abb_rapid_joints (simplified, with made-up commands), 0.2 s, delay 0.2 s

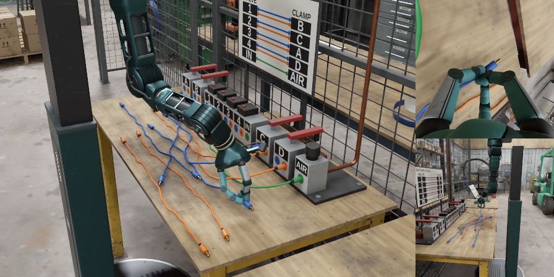R joints 71 4 83 32 -73 56, 255 -389 872, 6 -54 -84, -80 -53 29, 5, tips 0 -8 151, -10 -6 133, -10 6 151. Torso joints 837. Base. Camera -299 -1374 1605, 37 82 -44, 91 -42 -2
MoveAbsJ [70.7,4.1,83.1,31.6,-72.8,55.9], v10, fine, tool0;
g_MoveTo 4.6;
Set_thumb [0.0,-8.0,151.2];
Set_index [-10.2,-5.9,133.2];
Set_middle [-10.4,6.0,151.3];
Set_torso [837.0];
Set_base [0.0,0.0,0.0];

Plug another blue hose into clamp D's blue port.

MoveAbsJ [70.0,2.2,92.4,32.4,-87.4,46.3], v200, fine, tool0;
g_MoveTo 0.0;
Set_thumb [0.0,7.0,142.1];
Set_index [-9.1,-5.0,134.2];
Set_middle [5.5,-3.9,140.8];
Set_base [0.1,0.0,0.0];
